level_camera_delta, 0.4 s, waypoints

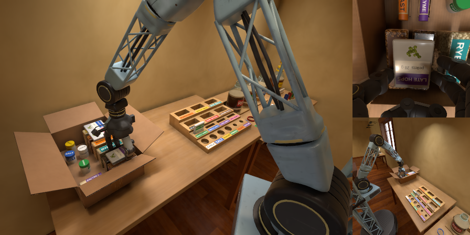R -195 548 581, 1 100 0, -65 1 76, 62, tips 0 -42 176, 30 53 178, 0 43 178, -30 -25 119. Base. Camera 667, 3 54 84, 100 -5 0

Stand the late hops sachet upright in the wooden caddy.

R499492500500495500484t500506499i500501500m500492499r500500500 B500500500
